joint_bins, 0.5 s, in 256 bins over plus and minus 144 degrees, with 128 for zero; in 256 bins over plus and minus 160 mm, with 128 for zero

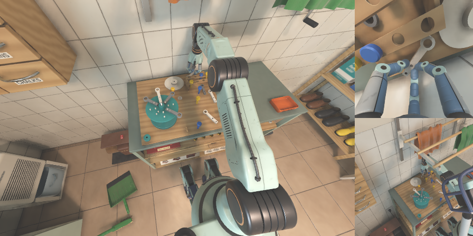R joints 7 54 35 2 74 -42, 688 -79 52, 10 0 -100, 82 57 8, 10, tips 0 -19 147, 7 7 145, -8 6 145. Torso joints 124. Base. Camera 54 194 596, 48 -12 -87, -25 -97 0

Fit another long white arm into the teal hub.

128 120 137 128 124 132 0 128 128 128 128 128 128 128 128 128 128 128 128 128
